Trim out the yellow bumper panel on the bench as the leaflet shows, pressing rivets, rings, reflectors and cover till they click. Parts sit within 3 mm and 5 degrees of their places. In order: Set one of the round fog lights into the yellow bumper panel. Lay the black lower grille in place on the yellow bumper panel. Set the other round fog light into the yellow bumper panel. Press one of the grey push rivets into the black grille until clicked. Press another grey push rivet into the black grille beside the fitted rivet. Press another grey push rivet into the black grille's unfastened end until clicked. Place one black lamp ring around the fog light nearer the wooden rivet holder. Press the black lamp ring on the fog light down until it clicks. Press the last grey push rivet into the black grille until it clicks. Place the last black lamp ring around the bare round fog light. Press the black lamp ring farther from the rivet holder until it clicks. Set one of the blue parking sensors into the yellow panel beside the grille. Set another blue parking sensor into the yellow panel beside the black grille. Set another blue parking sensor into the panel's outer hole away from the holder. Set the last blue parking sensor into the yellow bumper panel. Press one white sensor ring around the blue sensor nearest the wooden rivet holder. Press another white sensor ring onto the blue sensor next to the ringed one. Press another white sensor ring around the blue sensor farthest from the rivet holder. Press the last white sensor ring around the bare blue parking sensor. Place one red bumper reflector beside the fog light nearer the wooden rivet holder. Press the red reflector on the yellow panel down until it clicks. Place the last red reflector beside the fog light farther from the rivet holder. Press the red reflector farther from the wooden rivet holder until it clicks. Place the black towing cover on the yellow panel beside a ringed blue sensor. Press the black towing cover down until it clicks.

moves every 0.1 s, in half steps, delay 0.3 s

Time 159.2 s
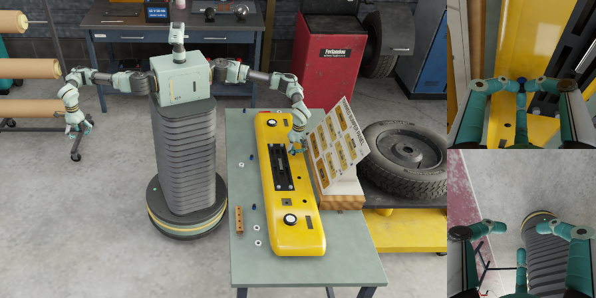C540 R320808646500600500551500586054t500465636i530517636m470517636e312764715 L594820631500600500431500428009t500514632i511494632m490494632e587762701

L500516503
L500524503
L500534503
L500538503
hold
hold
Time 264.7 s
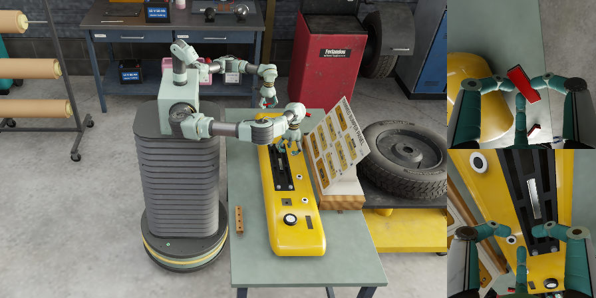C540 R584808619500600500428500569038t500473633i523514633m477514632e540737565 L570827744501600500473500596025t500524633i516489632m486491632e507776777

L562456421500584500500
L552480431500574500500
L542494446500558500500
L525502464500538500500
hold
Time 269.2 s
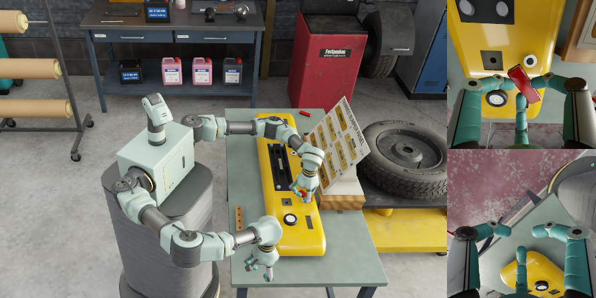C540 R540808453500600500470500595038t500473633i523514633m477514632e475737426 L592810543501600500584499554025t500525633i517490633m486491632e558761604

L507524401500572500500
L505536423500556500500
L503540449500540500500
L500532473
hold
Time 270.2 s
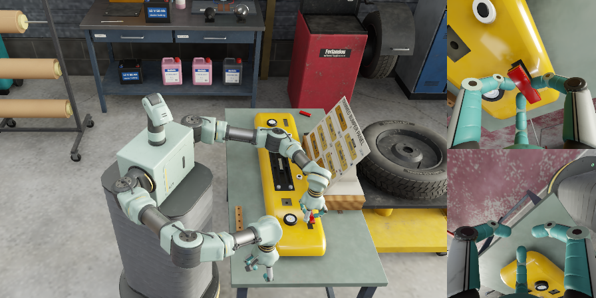C540 R540808452500600500470500595038t500473633i523514633m477514632e475737426 L594816521500600500600500502025t500525633i517490633m486491632e559760582

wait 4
L497514500500502500500
L497530500501504501500
L496540502
L496536502
L496528502
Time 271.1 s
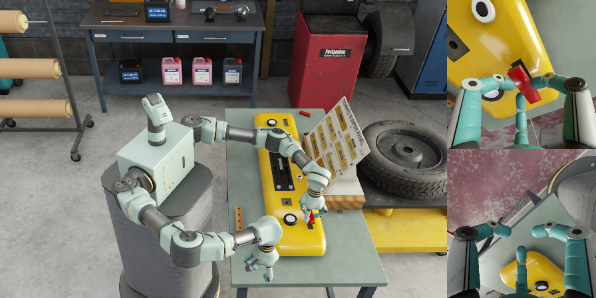C540 R540808452500600500470500595038t500473633i523514633m477514632e475737426 L594816521500600500600500502025t500525633i517490633m486491632e559760583

L497520500
hold
hold
hold
hold
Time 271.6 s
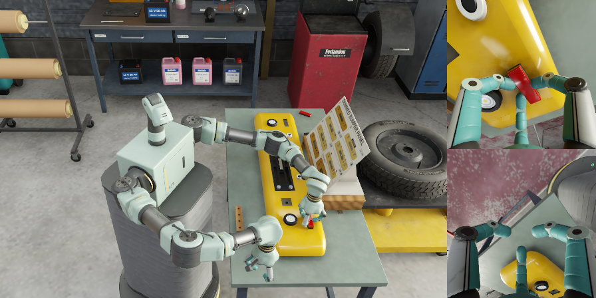C540 R540808452500600500470500595038t500473633i523514633m477514632e475737426 L594823521500600500600500500025t500525633i517490633m486491632e558764582

hold
hold
Lt500498499i500501499m501502499
L497496503t500499500i500500501m501500500
L497490503t500502500i501499500m499499500
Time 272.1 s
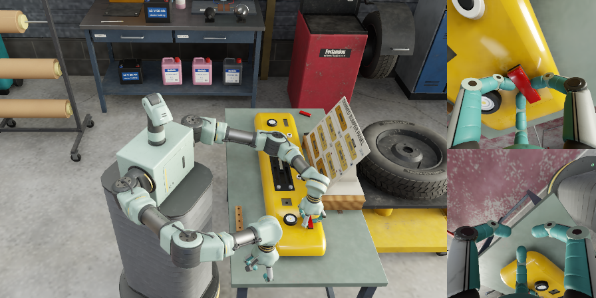C540 R540808452500600500470500595038t500473633i523514633m477514632e475737426 L594823521500600501600500500025t500525633i517490632m486491632e558765582

L497482503t500503500i503499500m497499500
L499474501t500504500i504498500m496498500
L497472500t500507500i508496500m489495500
L497478500t500505500i508496500m489495500
Lt500502500
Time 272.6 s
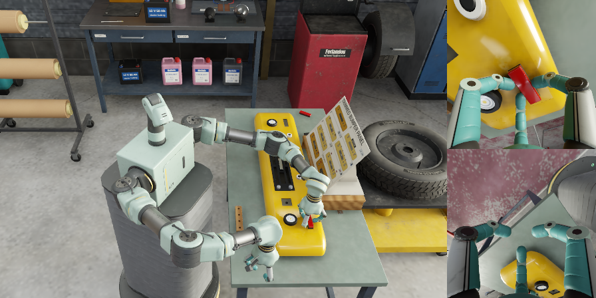C540 R540808452500600500470500595038t500473633i523514633m477514632e475737426 L594822521500600500600500500029t500527633i518489632m485490633e558764582

hold
hold
Lt500499500
hold
L501496501
L518496501
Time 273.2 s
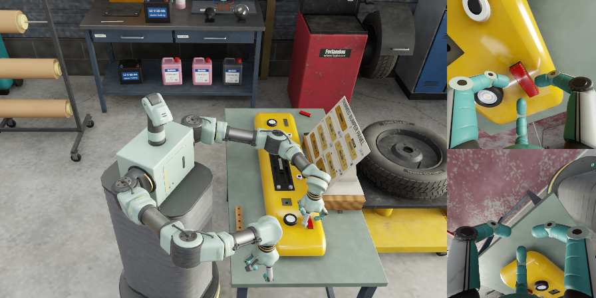C540 R540808452500600500470500595038t500473633i523514633m477514632e475737426 L594820521500600500600500500046t500531633i527485632m473484633e558762582

L538498500
L538504500
L524512500
L510522501
L500530503
L499534501
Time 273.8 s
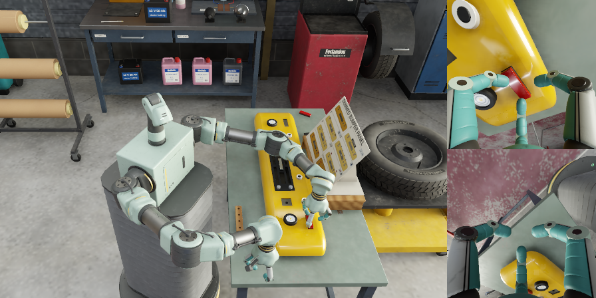C540 R540808452500600500470500595038t500473633i523514633m477514632e475737426 L599820521499600500600501500046t500531633i527485632m473484633e558762579

L497540503
Li500499502
L499536504i501498504m498499504
hold
Li500497506m497498506
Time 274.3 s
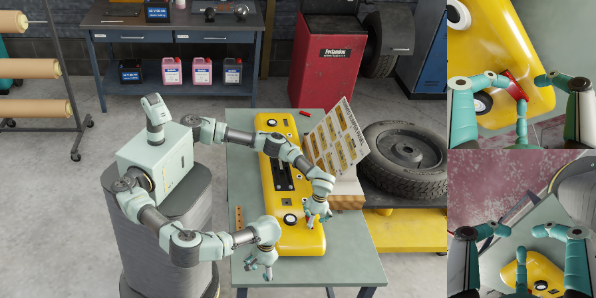C540 R539808453500600500470500595038t500473633i523514633m477514632e475737426 L600823520500600500600500500045t500531633i527486629m474485629e558763577

Li500497507
Li500496507m497498507
L499532504t500501500i501496508m495497507
L499520504i502495508
L499504504m494497508
L499486504i502494508
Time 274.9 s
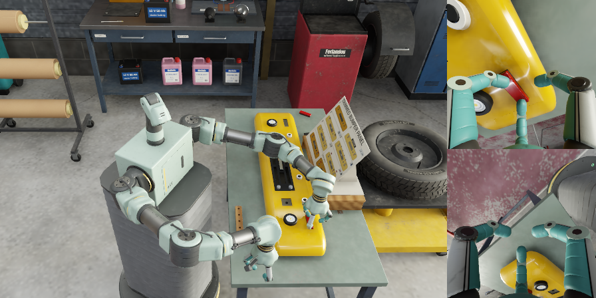C540 R539808452500600500470500595038t500473633i523514633m477514632e475738426 L600822520499600500600501500045t500531633i527486630m475485630e558763577

L496468510501498499500i503494507m493496507
L483454536500490497500i504495505m493497505
L468444571500482497500m494498502e508486592
L451442613499474499500i500502497m501501497e506490636
L440452643500466500500i499504495m504502495e495502659
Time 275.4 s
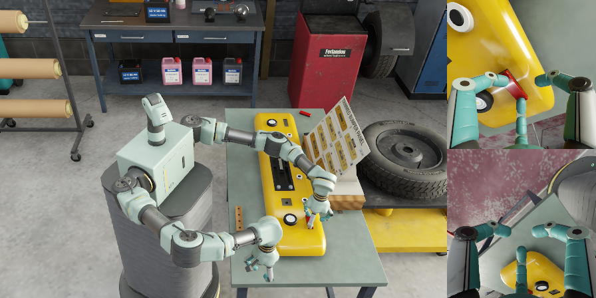C540 R540809452500600500470500595038t500473633i523514633m477514632e475738426 L600820521499600501600501500050t500532633i527482637m471483637e558762577

L435464660500462500500e485506668
L432474666501460501500e471506671
L432478669501458501500m501501499
L429482669501458501500i500500499
L429482669501458501500
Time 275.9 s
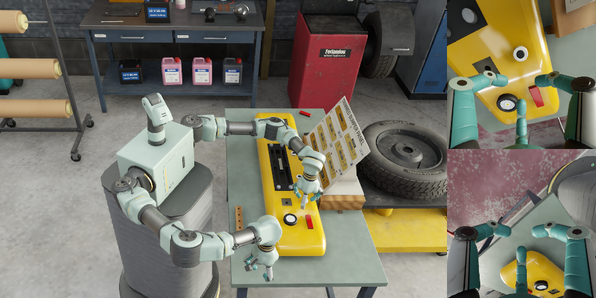C540 R540808453500600500470500595038t500473633i523514633m477514632e475737426 L591811543501600500598499519048t500532633i528484634m472484633e558760602

L429484669501458501500
L431486667501460501500
L431488667500460500500
L431490667500460500500
L431490667500458500500
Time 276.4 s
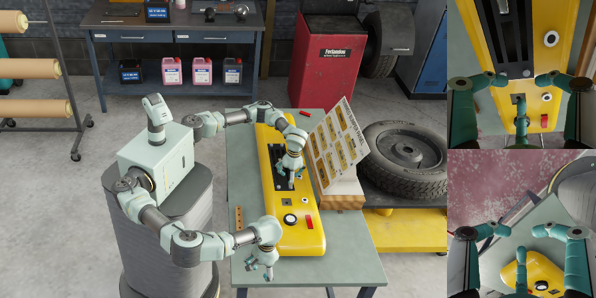C540 R540808453500600500470500595038t500473633i523514633m477514632e475737426 L578808575501600500589499545048t500532633i528484632m472484633e548760634

L431490667501458501500
L429492666501458501500
L429492666501460501500
L429494666500460500500
L431494667500458500500
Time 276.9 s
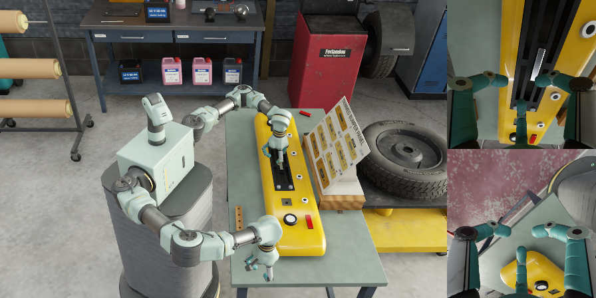C540 R540808453500600500470500595038t500473633i523514633m477514632e475737426 L566807606501600500574500567048t500532633i528484632m472484633e526756661

L431494667500458500500e349458555
L431496667500458500500
L431496667500460500500
L431498667500458500500
L431500664501460501500e394482512
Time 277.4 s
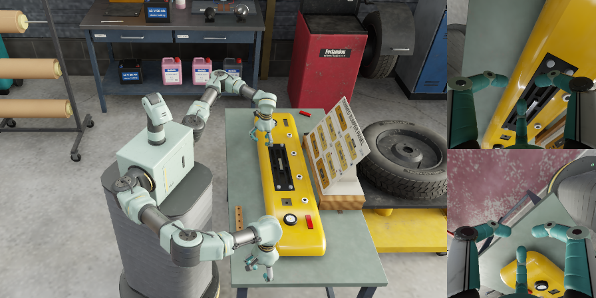C540 R540808453500600500470500595038t500473633i523514633m477514632e475738426 L553807638500600500553500585048t500532633i528484632m472484633e497745676

L436500653501462501500
L442502634501466501500
L454504607501474499500
L465504579501480499500
L477502549
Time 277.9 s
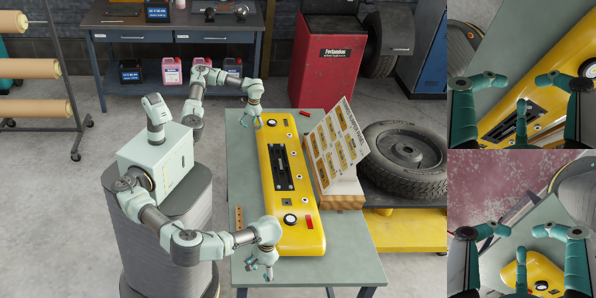C540 R540808453500600500470500595038t500473633i523514633m477514632e475738426 L540807669500600500530500596048t500532633i528484632m472484633e473741681

L487500526
hold
hold
hold
hold
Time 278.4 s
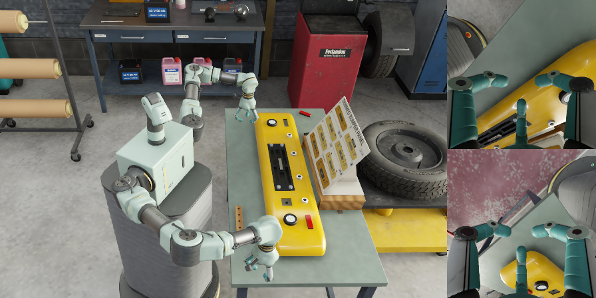C540 R540808453500600500470500595038t500473633i523514633m477514632e475738426 L535808682500600500519500598048t500532633i528484632m472484633e465740681

B499501498
B495506493
B489513486
B483521478
B477527470
B472534462
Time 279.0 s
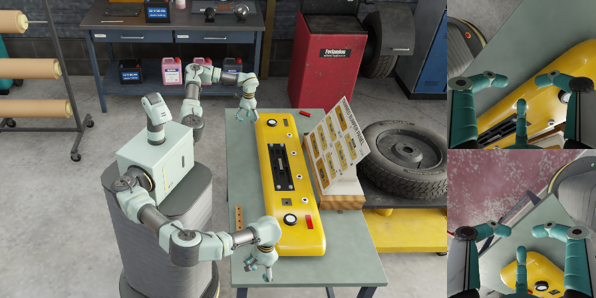C540 R539809452500600500471500596038t500473633i523514633m477514632e474738427 L536808682500600500520500598048t500532633i528484632m472484633e465740681

B467540456
B464546450
B460550445
B458554441
B455557438
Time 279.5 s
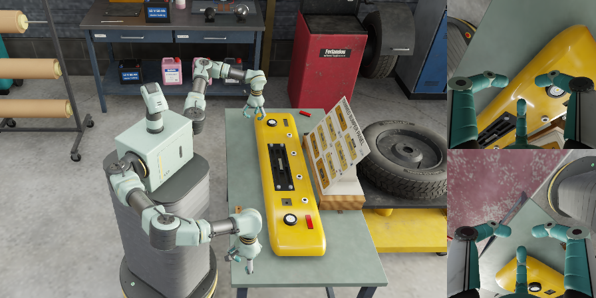C540 R523808461500600500483500599038t500473633i523514633m477514632e458737441 L548808689500600500532500595048t500532633i528484632m472484633e476740695

B454559436
B453560435
B453561435
L499498499 B453560435
B455558437
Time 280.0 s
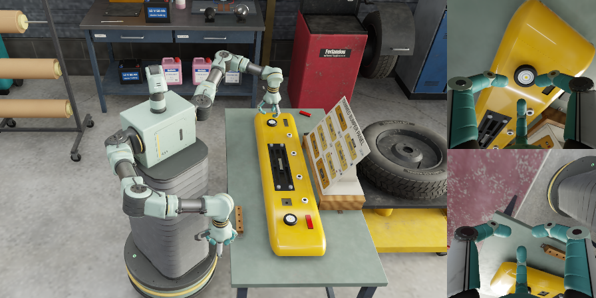C540 R498808479500600500504500600038t500473633i523514633m477514632e431738472 L571808697500600500551500586048t500532633i528484632m472484633e502740717

B457555440
B460552444
B462547448
B466541454
B471535461
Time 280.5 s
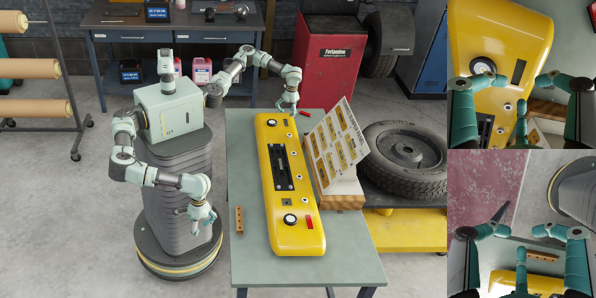C540 R478808503500600500525500597038t500473633i523514633m477514632e411738511 L596808700500600500568500573048t500532633i528484632m472484633e533740735

B476529468
B481523475
B487516482
B493508491
hold
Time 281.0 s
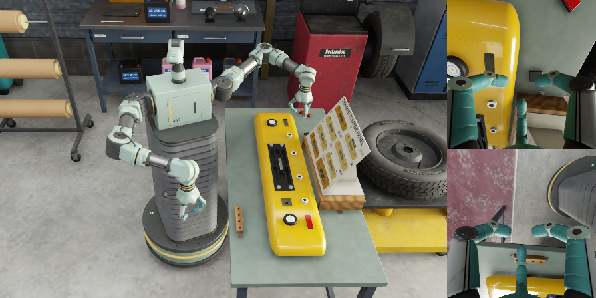C540 R468808521500600500539500592038t500473633i523514633m477514632e402738540 L613808699500600500578500563048t500532633i528484632m472484633e557740743

hold
hold
hold
hold
hold
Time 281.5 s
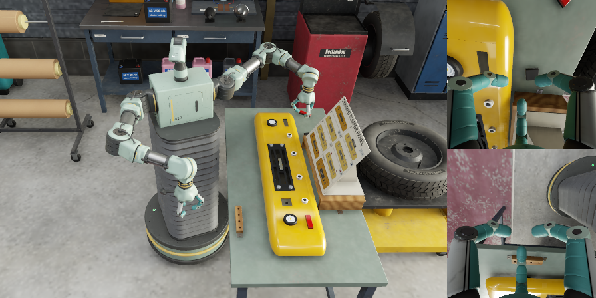C540 R466809523500600500541500591038t500473633i523514633m477514632e400738547 L615808698500600500579500561048t500532633i528484632m472484633e562740744

hold
hold
L497496503
L502492518500496500500
L510490542500490500500
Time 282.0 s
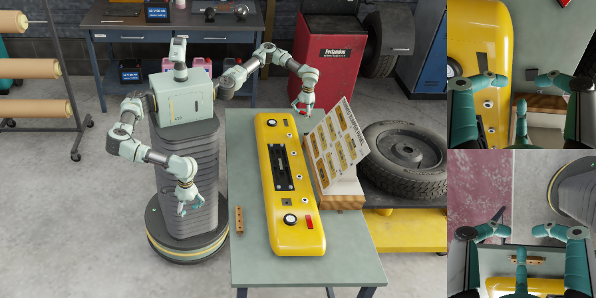C540 R466808524500600500541500591038t500473633i523514633m477514632e400738547 L615808699500600500579500561048t500532633i528484632m472484633e561740744

L520492576500482500500
L530498606500474500500
L537514634500468500500
L542532652500462500500e485526516
L543560654500462500500
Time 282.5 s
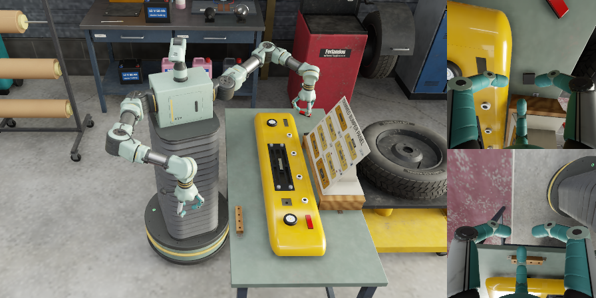C540 R466808524500600500541500591038t500473633i523514633m477514632e400738547 L617808705500600500576500565048t500532633i528484632m472484633e560739745

L542584647501464499500
L532602619501472499500
R499498501 L522608588501480499500
L512598555501488499500
L506580529
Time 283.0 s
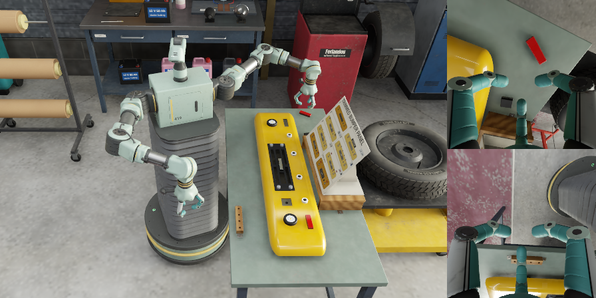C540 R466808524500600500541500591038t500473633i523514633m477514632e400738547 L625817732499600499559501581048t500532633i528484632m472484633e557744748

L502550513501496499500
L499524504
hold
hold
hold
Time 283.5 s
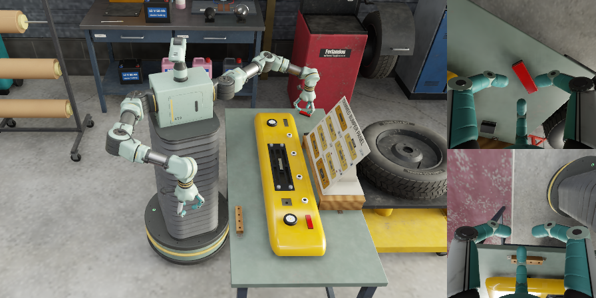C540 R466808524500600500541500591038t500473633i523514633m477514632e400738547 L628834741500600500553500585048t500532633i528484632m472484633e560754747

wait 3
L500516500500504500500t500496500i496502500m504502500
L503534500500506500500e512530490
L503540500i496502500m505503500
L503532500500504500500t500498500i496502500m505503500
L499516501t500494500i496502500m505503500
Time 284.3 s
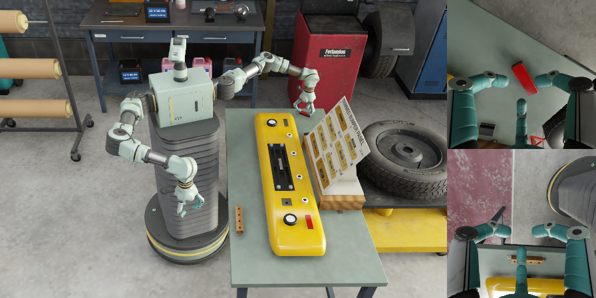C540 R466808524500600500541500591038t500473633i523514633m477514632e400738547 L628835741500600500553500585045t500530633i526485632m474485633e560755746

Li496503500m505503500
Li496503500m505503500
Lt500502500i496503500m501500500
Li496503500
Li495503499
